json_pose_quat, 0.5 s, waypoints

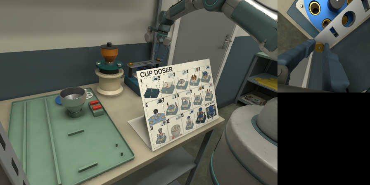R 778 -117 158, 9 6 -99, 85 52 11, 26. Base. Camera -3 557 483, 70 -50 -50, -54 -84 8
{"arm": {"position": [0.778, -0.117, 0.158], "rotation": [0.023, 0.490, 0.870, 0.048], "gripper": 0.026}, "base": [0.000, 0.000, 0.000]}

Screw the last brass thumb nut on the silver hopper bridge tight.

{"arm": {"position": [0.780, -0.117, 0.157], "rotation": [0.024, 0.551, 0.833, 0.045], "gripper": 0.041}}
